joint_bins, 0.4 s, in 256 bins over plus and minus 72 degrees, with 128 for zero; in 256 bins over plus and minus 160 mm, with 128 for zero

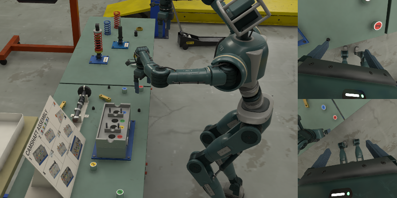R joints 129 14 -103 73 -53 98 -123, 466 -45 372, 0 0 -100, 0 -100 0, 110. L joints 90 32 -94 87 92 -86 45, 509 142 110, -2 -2 -100, -15 -99 3, 110. Torso joints 324. Base. Camera -213 1828 1229, 31 -77 -55, -92 -39 2

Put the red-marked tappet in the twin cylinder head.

128 128 128 128 128 128 128 255 129 126 127 126 126 128 127 255 128 128 128 128
